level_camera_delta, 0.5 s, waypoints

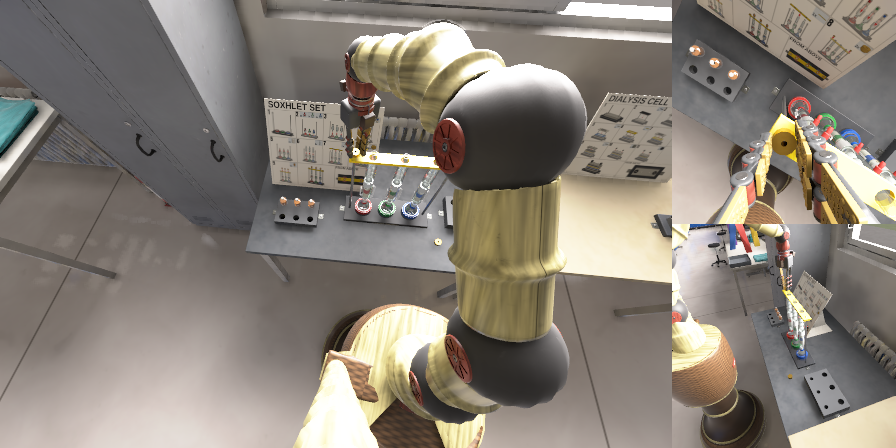R 62 626 534, 0 100 0, 87 0 50, 25. Base. Camera 1736, 0 91 41, 100 0 0

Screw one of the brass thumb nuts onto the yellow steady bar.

R500500499500412500510 B500500500
